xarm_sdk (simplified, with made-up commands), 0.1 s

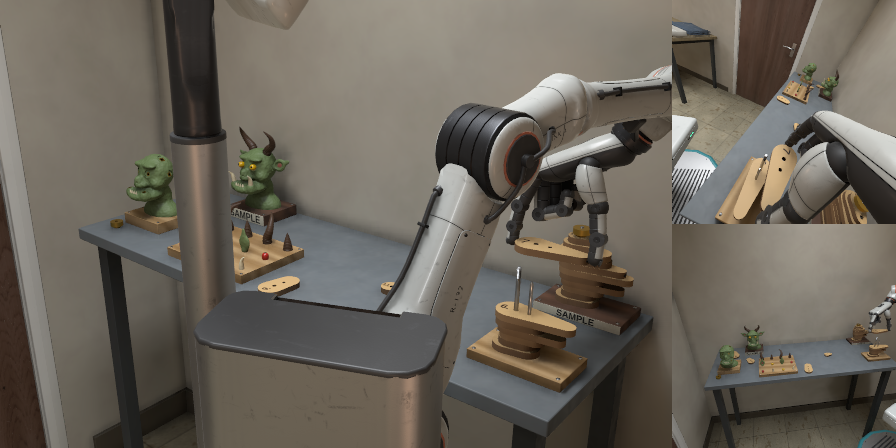R 502 -157 1065, -24 10 -96, 39 92 0, 84, tips 22 -6 176, 21 135 179, 9 64 89, -15 61 79, -31 60 72. Base. Camera -666 -186 1513, 89 30 -35, 32 -95 -1
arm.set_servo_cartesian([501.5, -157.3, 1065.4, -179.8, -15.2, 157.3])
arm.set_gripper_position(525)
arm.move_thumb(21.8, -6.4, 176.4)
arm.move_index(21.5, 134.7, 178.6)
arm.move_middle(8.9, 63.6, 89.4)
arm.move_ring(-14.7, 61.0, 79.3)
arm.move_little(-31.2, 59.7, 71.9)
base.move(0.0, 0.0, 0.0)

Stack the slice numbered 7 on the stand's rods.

arm.set_servo_cartesian([478.8, -141.5, 1059.9, -179.9, -15.3, 157.3])
arm.set_gripper_position(430)
arm.move_thumb(20.9, 5.6, 178.4)
arm.move_index(22.2, 123.2, 179.5)
arm.move_middle(8.9, 63.7, 89.4)
arm.move_ring(-15.1, 61.5, 78.9)
arm.move_little(-30.3, 59.3, 72.3)
base.move(-0.1, 0.1, 0.0)
